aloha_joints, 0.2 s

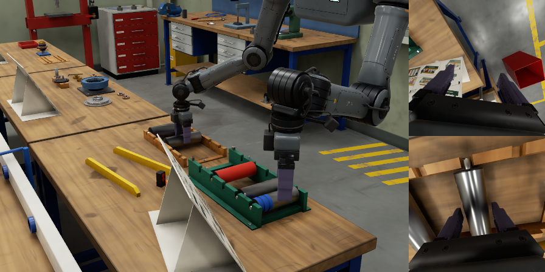R joints 0 16 50 56 -27 -66 -30, 264 -601 43, 0 0 -100, -7 100 0, 62. L joints 15 4 19 98 -2 -114 -52, 482 392 324, 0 0 -100, 57 82 0, 94. Torso joints 772. Base. Camera 1043 1130 789, -42 -83 -36, -89 46 -1
[0.264, 0.075, 0.325, 1.709, -0.031, -1.983, -0.915, 1.00, -0.005, 0.276, 0.865, 0.982, -0.467, -1.154, -0.518, 0.66, 0.772, 0.000, 0.000, 0.000]

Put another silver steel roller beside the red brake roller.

[0.264, 0.075, 0.325, 1.709, -0.031, -1.983, -0.915, 1.00, 0.002, 0.289, 0.846, 0.937, -0.447, -1.118, -0.525, 0.66, 0.772, 0.000, 0.000, 0.000]
